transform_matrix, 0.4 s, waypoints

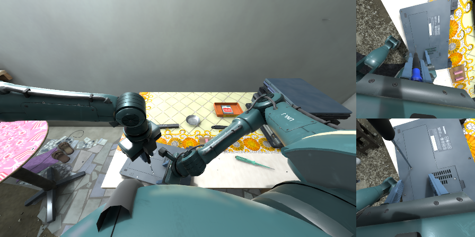R 316 -34 39, 33 47 -82, 82 -57 1, 66. L 332 1 190, 1 1 -100, 52 -85 0, 17. Base. Head -20 45. Camera 105 -28 573, 67 -24 -71, -34 -94 0
right matrix: 0.463 0.821 0.334 0.316 0.674 -0.571 0.468 -0.034 0.575 0.008 -0.818 0.039; gripper: 0.066
left matrix: 0.854 0.520 0.007 0.332 0.520 -0.854 0.009 0.001 0.011 -0.004 -1.000 0.190; gripper: 0.017
base: 0.000 0.000 0.000
head: -0.351 0.784

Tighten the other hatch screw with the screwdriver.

right matrix: 0.463 0.819 0.338 0.317 0.677 -0.573 0.461 -0.034 0.572 0.016 -0.820 0.036
left matrix: 0.898 -0.439 0.003 0.332 -0.439 -0.898 0.008 0.005 -0.001 -0.008 -1.000 0.187; gripper: 0.000
